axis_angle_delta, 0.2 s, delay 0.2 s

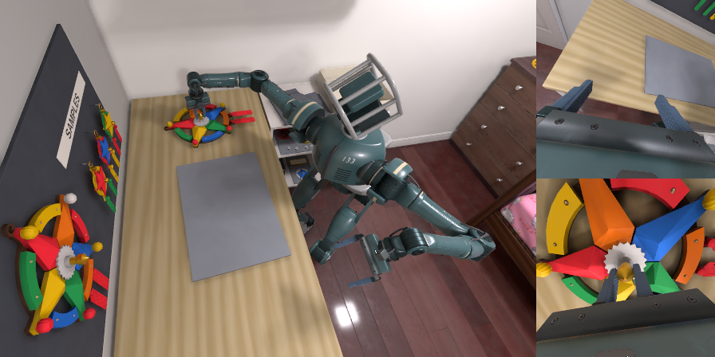R 275 -703 60, 0 0 -100, -95 31 0, 27. L 413 294 213, 63 -45 -64, -49 -86 13, 110. Base. Camera 834 329 1077, -43 -40 -81, -73 68 5

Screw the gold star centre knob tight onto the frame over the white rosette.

right position: -0.1 -0.2 -0.3; rotation: -0.01 0.00 -1.00 53.2; gripper: 0.0
left position: 0.0 -0.1 0.0
base: 0.0 0.0 0.0
